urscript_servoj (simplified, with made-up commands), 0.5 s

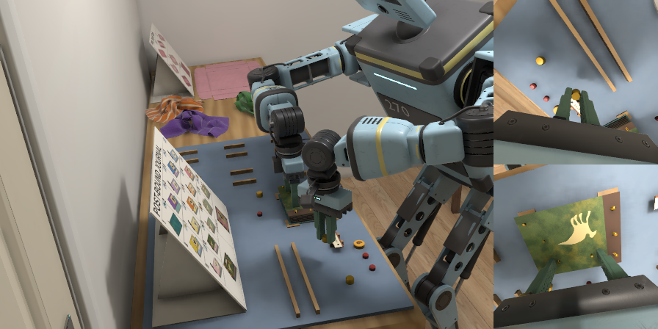R joints 110 15 -87 94 82 -91 96, 486 -15 49, 0 0 -100, 30 95 0, 76. L joints 129 42 -107 97 -85 79 75, 536 226 76, 0 1 -100, 35 -94 -1, 16. Torso joints 375. Base. Camera 1072 1084 763, -35 -83 -44, -90 43 -9
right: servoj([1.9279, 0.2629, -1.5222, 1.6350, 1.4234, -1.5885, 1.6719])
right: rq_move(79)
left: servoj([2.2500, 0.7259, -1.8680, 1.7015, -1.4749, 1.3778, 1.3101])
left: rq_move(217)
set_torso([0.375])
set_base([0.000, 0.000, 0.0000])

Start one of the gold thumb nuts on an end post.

right: servoj([1.9859, 0.3421, -1.4949, 1.7631, 1.4887, -1.6293, 1.7197])
right: rq_move(166)
left: servoj([2.2556, 0.5627, -1.8680, 1.7003, -1.4529, 1.3513, 1.8644])
left: rq_move(234)
set_base([0.000, 0.000, -0.0001])
